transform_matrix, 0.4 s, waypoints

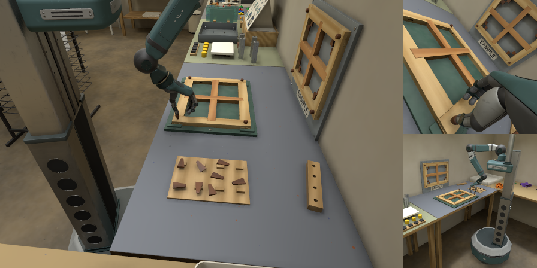R 322 30 866, -1 0 -100, 100 5 -1, 29, tips 15 24 125, 24 68 126, 6 68 125. Base. Camera 255 -753 1366, 14 78 -62, 99 -17 1
matrix: -0.054 0.999 -0.007 0.322 0.999 0.054 0.002 0.030 0.002 -0.007 -1.000 0.866; gripper: 0.029; thumb: 0.015 0.024 0.125; index: 0.024 0.068 0.126; middle: 0.006 0.068 0.125
base: 0.000 0.000 0.000

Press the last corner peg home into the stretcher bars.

matrix: -0.062 0.998 -0.006 0.323 0.998 0.062 0.001 0.032 0.001 -0.006 -1.000 0.864; gripper: 0.028; thumb: 0.015 0.025 0.125; index: 0.024 0.068 0.125
